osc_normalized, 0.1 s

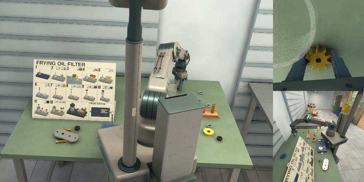R 606 -424 19, -1 0 -100, 100 8 -1, 44. Base. Camera -882 454 1060, 78 -31 -54, -34 -94 4

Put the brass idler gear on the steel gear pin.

[0.000, 0.000, 0.044, 0.000, 0.000, -0.021, 0.33, 0.000, 0.000, 0.000]
